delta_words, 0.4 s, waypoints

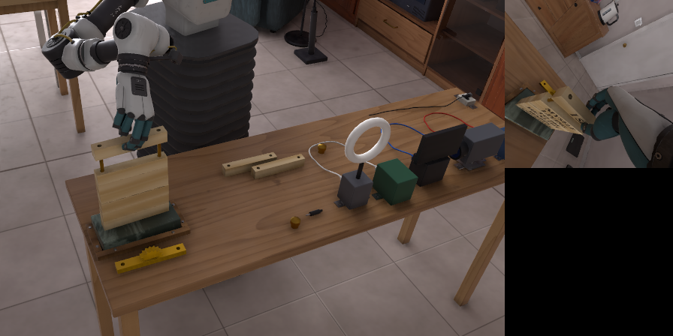R -208 702 925, -35 92 -15, 48 4 -88, 19, tips 13 33 125, 22 67 125, 3 67 125, -10 40 66, -21 39 60. Base. Camera 968, 5 63 77, 100 -8 0

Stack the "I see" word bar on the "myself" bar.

R left 2 away 1 tipaway 0 close 15t500514496i500494498m501494499r499500500l501500500
